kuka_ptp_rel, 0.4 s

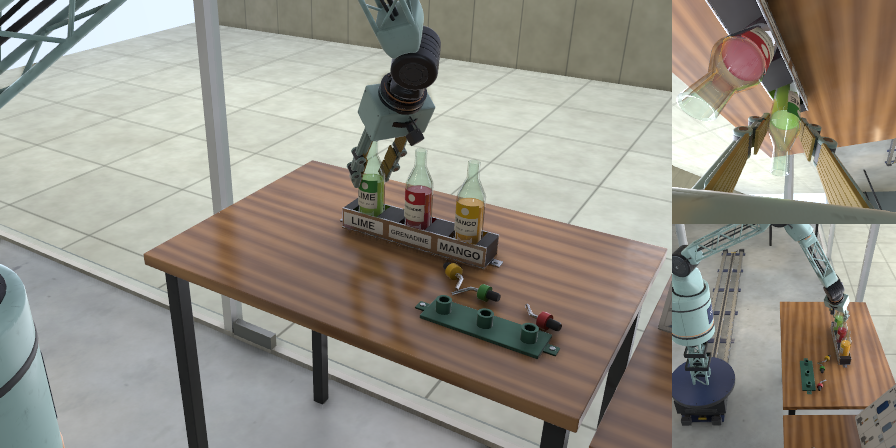R joints 15 54 93 -124 -37 60, 942 -72 133, 28 44 -86, -85 53 -1, 57. Torso joints 220. Base. Camera -280 -826 747, 73 51 -46, 57 -82 -1

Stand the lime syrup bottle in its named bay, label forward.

PTP_REL {A1 -0.02, A2 0.15, A3 0.02, A4 0.48, A5 0.12, A6 -0.46}
GRIP(75.9)
